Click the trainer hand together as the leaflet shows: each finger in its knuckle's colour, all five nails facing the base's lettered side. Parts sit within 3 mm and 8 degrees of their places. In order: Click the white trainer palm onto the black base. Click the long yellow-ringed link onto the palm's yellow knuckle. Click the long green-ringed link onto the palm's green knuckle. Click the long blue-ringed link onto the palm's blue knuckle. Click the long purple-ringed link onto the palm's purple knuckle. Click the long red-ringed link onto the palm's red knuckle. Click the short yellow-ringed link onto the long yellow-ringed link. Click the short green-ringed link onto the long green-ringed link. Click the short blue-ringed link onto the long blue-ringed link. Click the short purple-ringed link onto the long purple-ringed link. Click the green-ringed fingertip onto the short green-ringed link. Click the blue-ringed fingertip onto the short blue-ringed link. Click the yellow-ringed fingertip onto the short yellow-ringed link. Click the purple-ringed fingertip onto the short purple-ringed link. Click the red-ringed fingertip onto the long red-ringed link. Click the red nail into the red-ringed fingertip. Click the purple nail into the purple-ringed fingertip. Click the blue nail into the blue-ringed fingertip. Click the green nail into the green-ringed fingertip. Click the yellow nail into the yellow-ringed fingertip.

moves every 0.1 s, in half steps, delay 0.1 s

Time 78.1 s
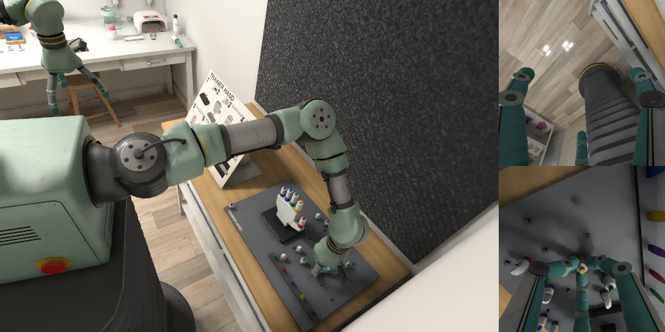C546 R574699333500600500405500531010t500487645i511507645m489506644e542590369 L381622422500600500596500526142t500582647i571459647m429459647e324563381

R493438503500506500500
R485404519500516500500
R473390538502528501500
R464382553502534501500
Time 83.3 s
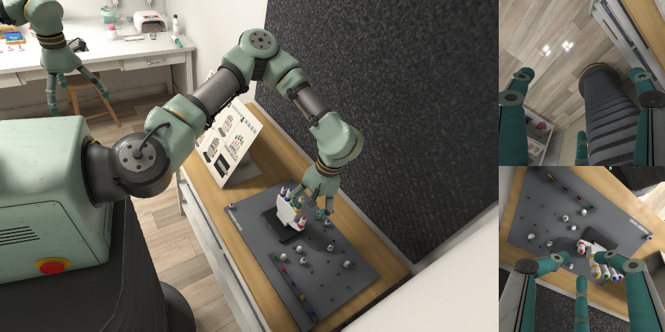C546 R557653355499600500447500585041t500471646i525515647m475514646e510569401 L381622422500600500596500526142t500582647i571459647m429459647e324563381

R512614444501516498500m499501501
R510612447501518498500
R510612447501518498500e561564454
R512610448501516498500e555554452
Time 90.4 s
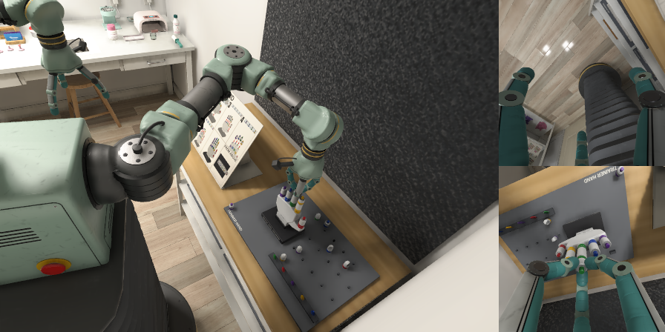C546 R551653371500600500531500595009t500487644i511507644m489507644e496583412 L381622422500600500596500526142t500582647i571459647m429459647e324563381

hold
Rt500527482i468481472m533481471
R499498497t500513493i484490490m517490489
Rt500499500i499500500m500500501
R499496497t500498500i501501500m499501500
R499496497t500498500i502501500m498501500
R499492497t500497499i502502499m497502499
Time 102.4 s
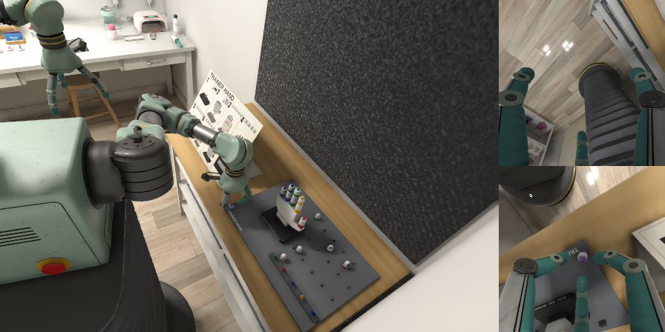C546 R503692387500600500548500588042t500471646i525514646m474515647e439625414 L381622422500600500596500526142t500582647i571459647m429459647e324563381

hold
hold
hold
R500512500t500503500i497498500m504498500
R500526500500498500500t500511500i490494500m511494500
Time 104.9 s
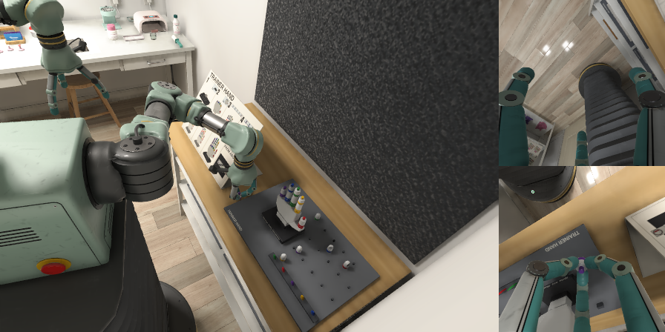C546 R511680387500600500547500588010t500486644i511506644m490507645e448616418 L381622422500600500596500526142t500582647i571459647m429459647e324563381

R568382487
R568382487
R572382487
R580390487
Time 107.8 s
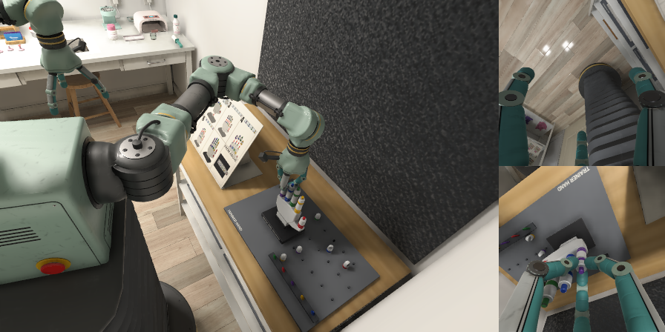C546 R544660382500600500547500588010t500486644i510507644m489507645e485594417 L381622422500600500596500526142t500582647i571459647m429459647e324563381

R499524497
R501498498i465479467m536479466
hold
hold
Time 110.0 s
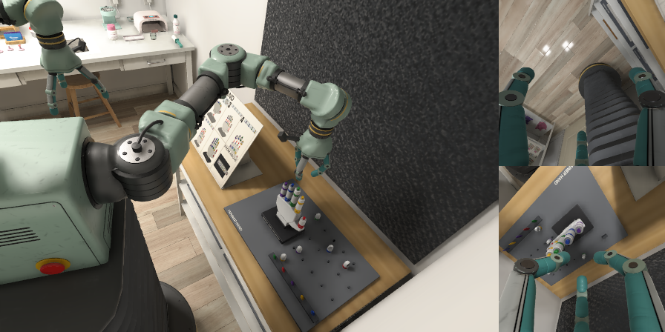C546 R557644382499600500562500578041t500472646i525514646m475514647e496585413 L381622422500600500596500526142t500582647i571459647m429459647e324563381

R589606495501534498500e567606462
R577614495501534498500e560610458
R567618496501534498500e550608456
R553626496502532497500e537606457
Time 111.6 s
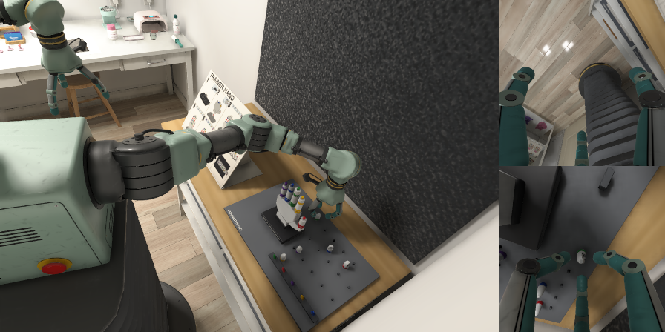C546 R581692381500600500590500543035t500475647i522513647m478513647e514623397 L381622422500600500596500526142t500582647i571459647m429459647e324563381

R498542499t500505498i496497498m505497498
R498528496t500515493i482489490m518489490
Rt500503499i497498499m504498499
Rt500515493i483491491m517490490
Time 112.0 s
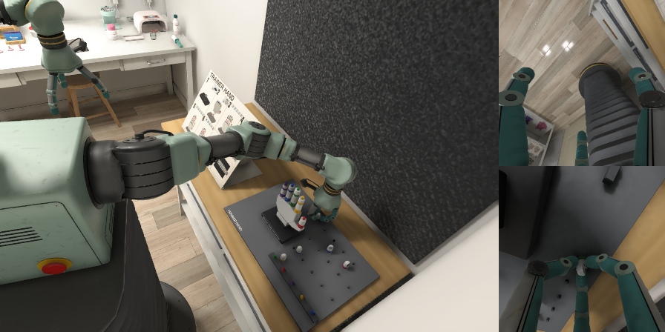C546 R581699381500600500590500543012t500486645i512507644m488507644e513628395 L381622422500600500596500526142t500582647i571459647m429459647e324563381

Rt500525485i470483477m529483477
R498500499t500531478i464479466m536479466
Rt500529480i465480468m534480468
Rt500528481i467480470m533481470
Rt500527482i468481472m532481472
Rt500526482
Ri468481473m531482473
Rt500526483
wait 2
R498468499t500528480i466480468m534480469
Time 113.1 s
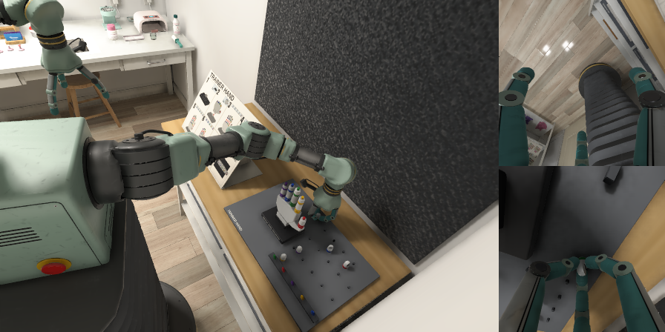C546 R581699381501600500590500543009t500488645i512507645m489507645e513628395 L381622422500600500596500526142t500582647i571459647m429459647e324563381

R497436498t500529479i465479467m534480467
R493402496
R487388494501496498500
R481396493500482500500
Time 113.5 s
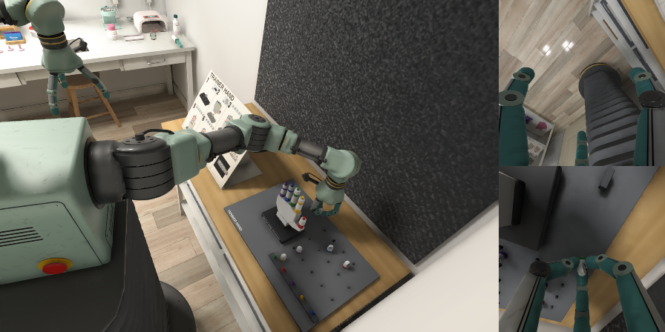C546 R581689381501600500590500543009t500488645i512507644m490507644e513624397 L381622422500600500596500526142t500582647i571459647m429459647e324563381

R479412491502462501500
R479430491502442501500
R479436491500428500500
R478440490500420500500
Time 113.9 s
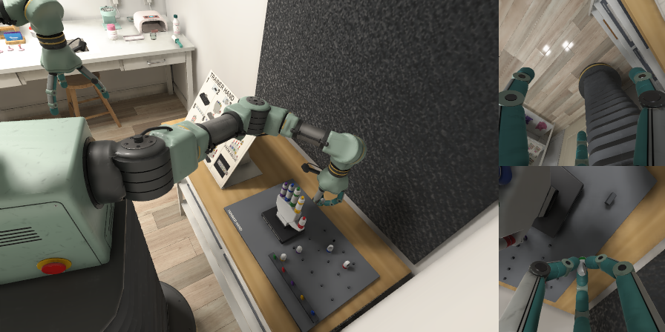C546 R578675380501600501579499562009t500488645i512507644m490507644e512612402 L381622422500600500596500526142t500582647i571459647m429459647e324563381

R473440490499418502500
R472440489499418502500
R470440488500418500500
R470442488500418500500e482424512
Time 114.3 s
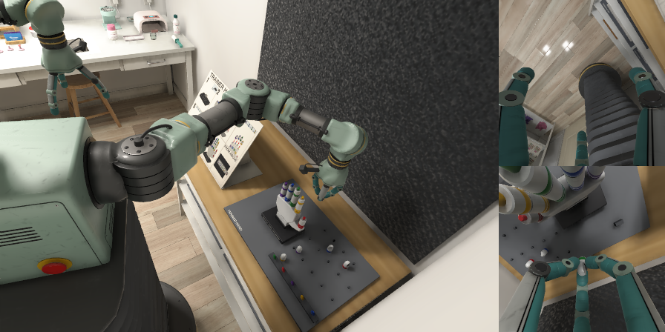C546 R574665379500600500542499591009t500488645i512507644m490507644e510601405 L381622422500600500596500526142t500582647i571459647m429459647e324563381

R470442488500416500500
R470442488500416500500
R468442487500416500500
R468442487500418500500
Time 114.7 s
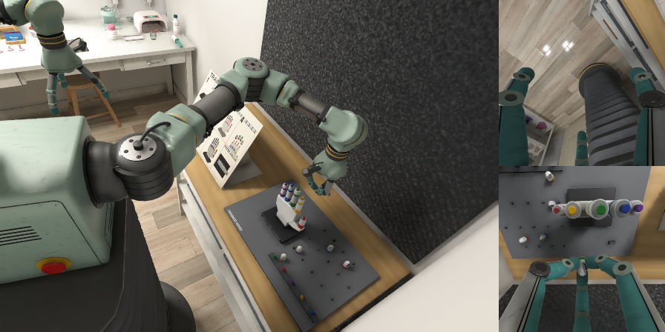C546 R569656377500600501494499600009t500488645i512507644m490507644e507588407 L381622422500600500596500526142t500582647i571459647m429459647e324563381

R467442488500418500500
R468444487500418500500
R465446487499418502500
R462450485500418500500
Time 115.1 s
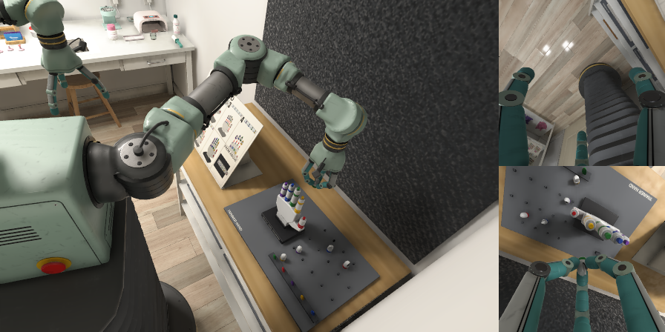C546 R564647376500600501449499586009t500488645i512507644m490507644e504575407 L381622422500600500596500526142t500582647i571459647m429459647e324563381

R456454484500418500500
R450468482500418500500e465426487
R446484480500420500500
R453508481498438499500
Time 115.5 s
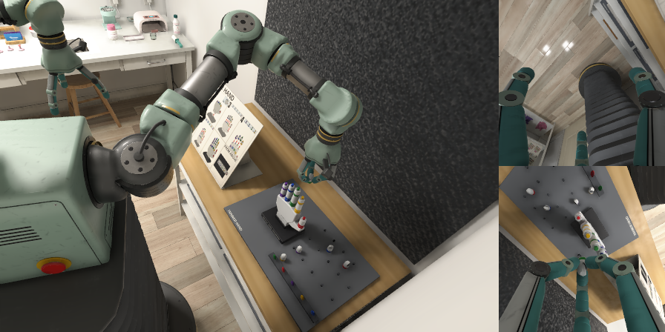C546 R556640373500600501415499553009t500488645i512507644m490507644e499561405 L381622422500600500596500526142t500582647i571459647m429459647e324563381

R462524485498460499500
R478526490499480502500i464479466m535480467
hold
hold
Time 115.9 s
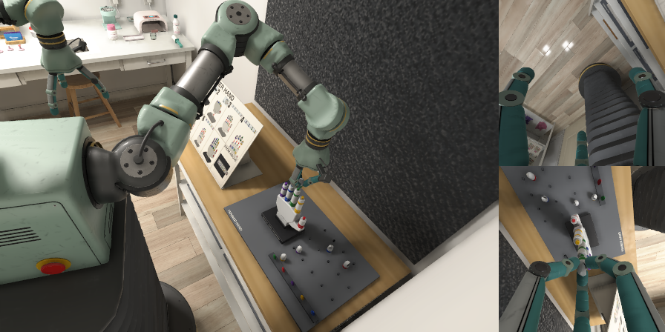C546 R551644371499600500405499531009t500488645i512507644m490507644e496557404 L381622422500600500596500526142t500582647i571459647m429459647e324563381

hold
hold
hold
R499498497498500499500
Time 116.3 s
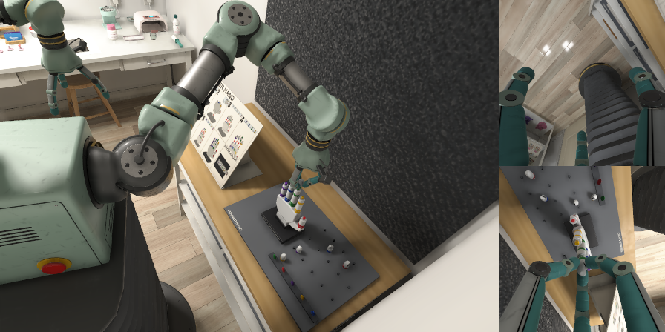C546 R550644371499600500405499531009t500488645i512507644m490507644e497557404 L381622422500600500596500526142t500582647i571459647m429459647e324563381

R501500498497500498500
R502502497
hold
R499500497
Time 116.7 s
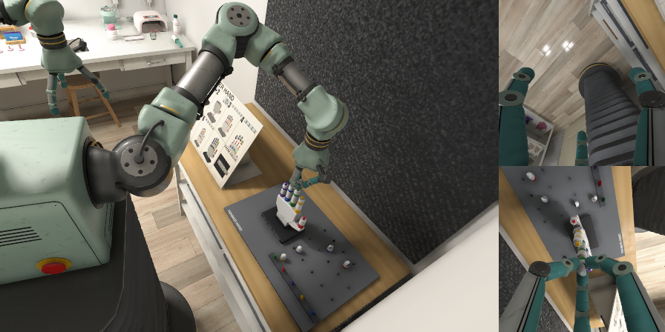C546 R551645371500600499405500531009t500488645i512507644m490507644e496558405 L381622422500600500596500526142t500582647i571459647m429459647e324563381

R497502501
R497504501
R497508501
R498510499
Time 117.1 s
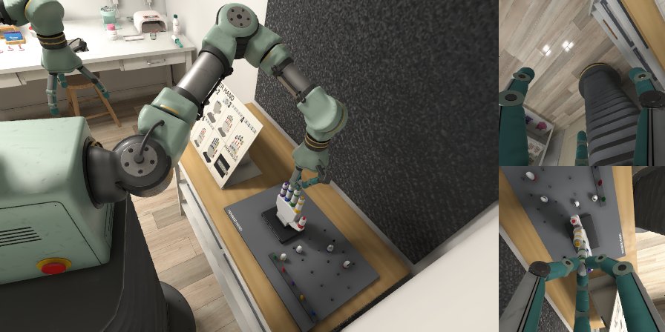C546 R551646371500600499405500531009t500488645i512507644m490507644e496558405 L381622422500600500596500526142t500582647i571459647m429459647e324563381

R499512497
R499514497
R499518497
R498522499
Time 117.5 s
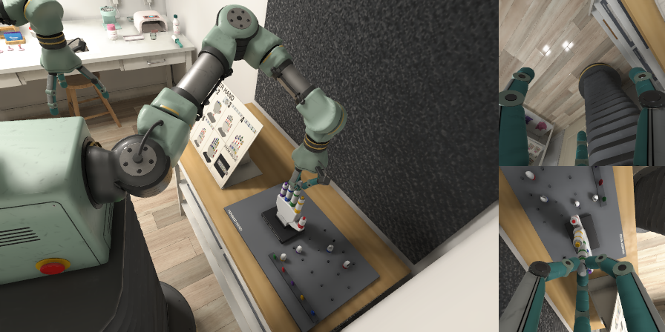C546 R551647371500600499405500531009t500489644i512507644m490507644e497559405 L381622422500600500596500526142t500582647i571459647m429459647e324563381

R498524499
R498522499
R499498497i465479467
hold
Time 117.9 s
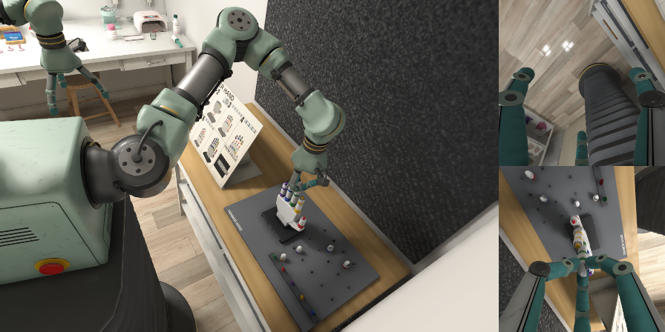C546 R551648371501600499405501531009t500489644i512507644m490507644e497561405 L381622422500600500596500526142t500582647i571459647m429459647e324563381

hold
hold
hold
hold
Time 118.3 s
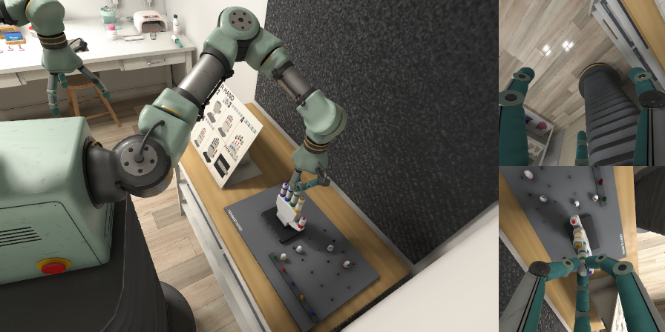C546 R551648371500600499405500531009t500489644i512507644m490507644e497560405 L381622422500600500596500526142t500582647i571459647m429459647e324563381

R497498498t500520488i474485481m524485481
Rt500505498i493496497m507496497
R498496499t500499500i501500500m499500500
Rt500498500i502501500m498501500
R499496497t500497499i502502499m498502499
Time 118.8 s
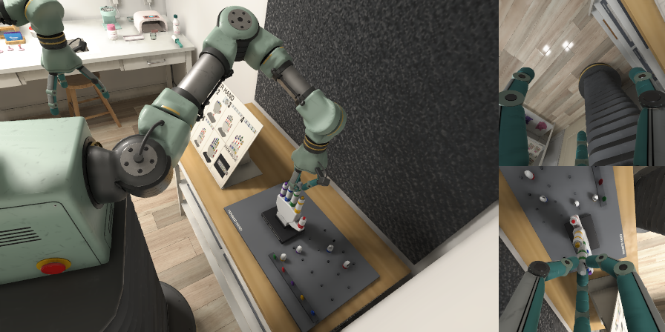C546 R551647371500600499405500531013t500486645i514508645m489508645e497560405 L381622422500600500596500526142t500582647i571459647m429459647e324563381

Ri502502500m498502500
Rt500498499
Ri501501500
Rt500497501i501500501m497501501
Rt500496502i502501501m496501501
Rt500496502i502501501m495501501
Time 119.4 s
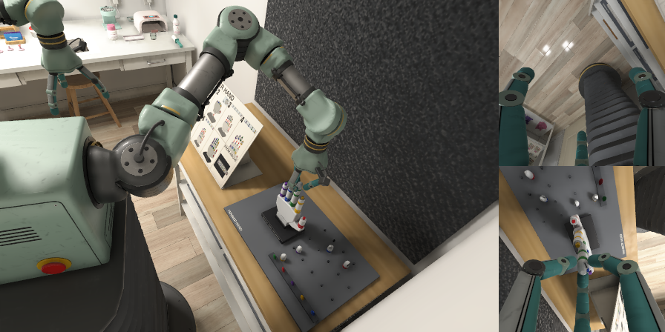C546 R551647371500600499405500531020t500482645i517510645m486510645e497560405 L381622422500600500596500526142t500582647i571459647m429459647e324563381

R498496499t500497501i502501501m496501501
R499480497500502500500t500491501i507504501m492504501
R499454497m493504501
R516436486500510500500
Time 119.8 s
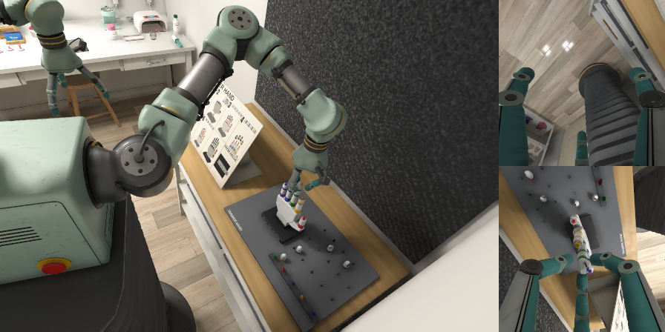C546 R551646372500600499405500531032t500475646i521512647m479512646e496560405 L381622422500600500596500526142t500582647i571459647m429459647e324563381

R544434469500522500500i503502500
R570468454500534500500
R582520446500542500500
R579570451500544500500
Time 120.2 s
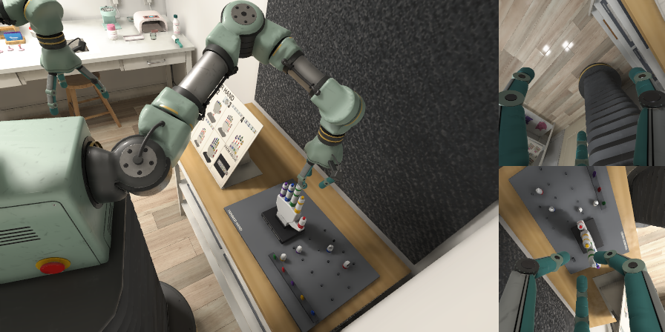C546 R558638367500600499410500543041t500471647i525514647m475514647e500556402 L381622422500600500596500526142t500582647i571459647m429459647e324563381

R569602456500544500500
R560612462501542498500
R553614463501544498500
R552614464502544497500
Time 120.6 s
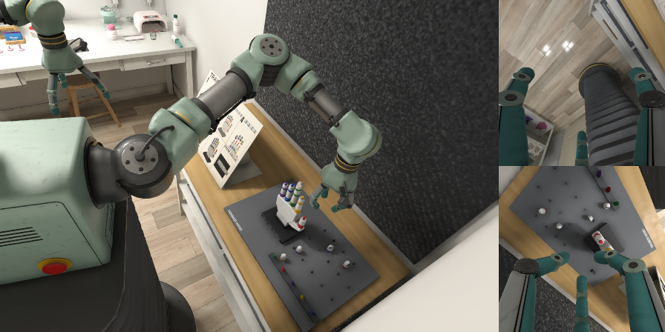C546 R570655360499600499424500565041t500471647i525515647m475514647e515570398 L381622422500600500596500526142t500582647i571459647m429459647e324563381

R552616464501544498500
R554616464501542498500
R553616465501542498500
R547606468502540497500
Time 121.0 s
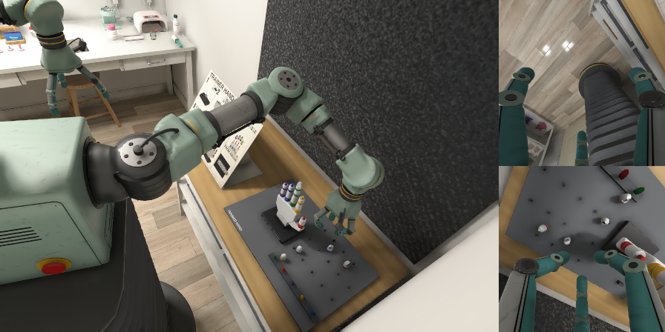C546 R579675354498600499442500582041t500471647i525515647m475514647e526585391 L381622422500600500596500526142t500582647i571459647m429459647e324563381

R538588474502534497500
R526560481499524497500
R514532490499514497500
R503510495
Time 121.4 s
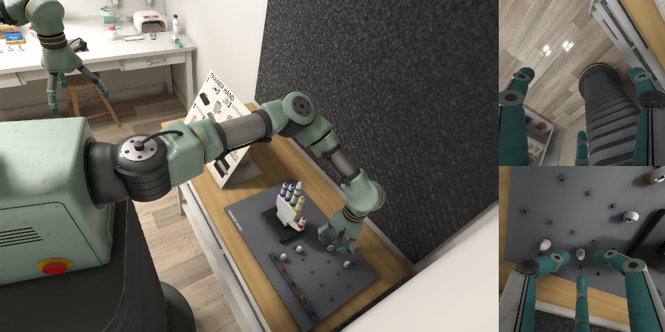C546 R586689351499600500459500591041t500471647i525515647m475514647e534595382 L381622422500600500596500526142t500582647i571459647m429459647e324563381

hold
hold
hold
R498516499t500505500i496498500m504498500
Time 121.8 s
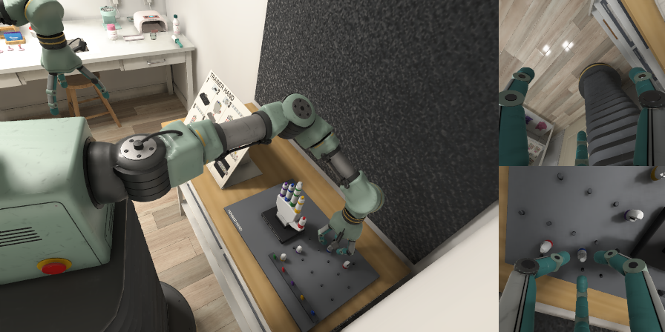C546 R586690350500600500460500592041t500471647i525515647m475514647e534596382 L381622422500600500596500526142t500582647i571459647m429459647e324563381

R498536499t500512500i489494500m510494500
R498548499t500512500m510494500e514512478
R497546498t500511500i490494500m510494500e514512478
R498530496t500509496i489493494m512493494e511508483
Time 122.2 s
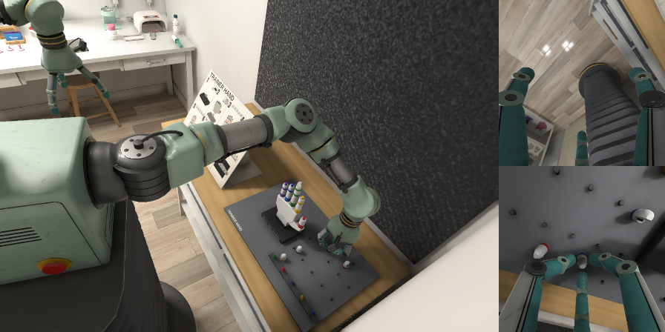C546 R586696350500600500460500592021t500482647i516510647m484510647e535598380 L381622422500600500596500526142t500582647i571459647m429459647e324563381

Rt500503500i497498500m503498500e504508493
Rt500508496i491495495m509495495
R498498499t500515493i482490490m517490490
Rt500524485i472484478m528484478
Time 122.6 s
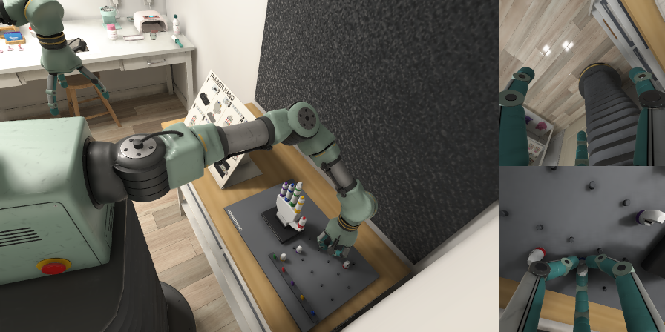C546 R586699350500600500460500592012t500486646i512507646m488507646e537599378 L381622422500600500596500526142t500582647i571459647m429459647e324563381

Rt500523486
Rt500521487i475485481m525486481
Rt500520489i476485483m524486483
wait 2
R498468499t500528481i467481471m533481472
